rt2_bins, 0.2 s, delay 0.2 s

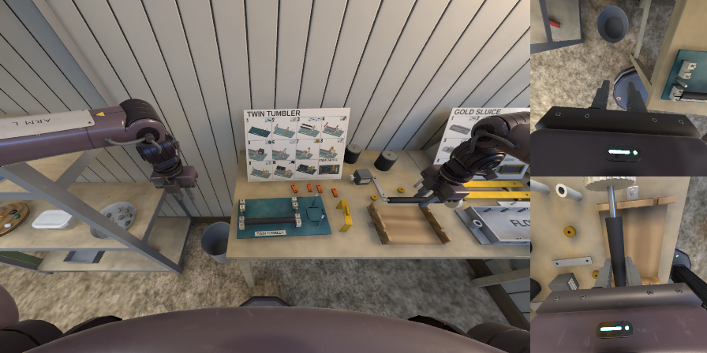R 458 -533 112, 0 0 -100, -100 0 0, 21. L 458 258 138, 0 0 -100, 4 -100 0, 30. Base. Head 0 50. Camera 133 -2 626, 64 0 -77, 0 -100 0

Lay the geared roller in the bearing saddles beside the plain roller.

0 130 164 131 128 128 128 255 128 128 128 128 128 128 185 128 128 128 128 128
